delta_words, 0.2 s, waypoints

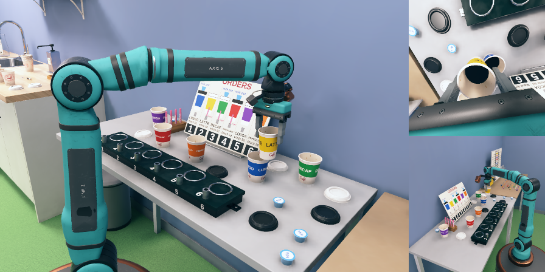R 216 384 955, 1 100 -1, -72 1 70, 69. Base. Camera 572, 1 37 93, 100 -2 0

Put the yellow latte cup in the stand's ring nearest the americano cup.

R left 113 up 2 away 56 tipleft 1 close 4 B499501500
